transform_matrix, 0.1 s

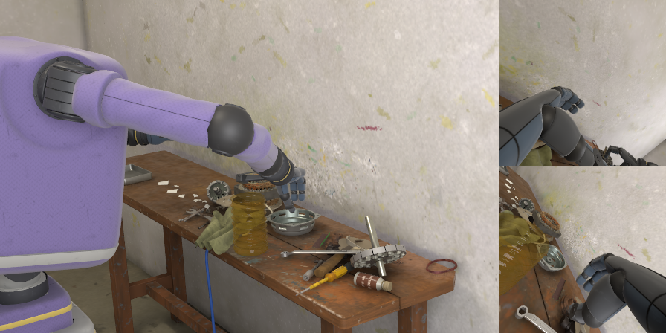R 602 -229 764, 30 7 -95, 79 54 29, 31, tips 16 17 105, 26 63 106, 7 63 106. L 523 163 885, 7 -100 1, -100 -7 -2, 83, tips 17 11 104, 26 -92 107, 7 -92 107. Camera -434 -1761 1369, 50 83 -27, 85 -53 -6
right matrix: -0.535 0.790 0.301 0.602 0.838 0.541 0.069 -0.229 -0.109 0.289 -0.951 0.764; gripper: 0.031; thumb: 0.016 0.017 0.105; index: 0.026 0.063 0.106; middle: 0.007 0.063 0.106
left matrix: -0.024 -0.997 0.070 0.523 0.013 -0.070 -0.997 0.163 1.000 -0.023 0.015 0.885; gripper: 0.083; thumb: 0.017 0.011 0.104; index: 0.026 -0.092 0.107; middle: 0.007 -0.092 0.107

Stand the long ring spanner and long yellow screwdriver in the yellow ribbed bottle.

right matrix: -0.535 0.789 0.303 0.602 0.838 0.541 0.069 -0.229 -0.109 0.291 -0.951 0.744; index: 0.026 0.064 0.106; middle: 0.007 0.064 0.106
left matrix: -0.024 -0.997 0.069 0.523 0.013 -0.070 -0.997 0.163 1.000 -0.023 0.015 0.865
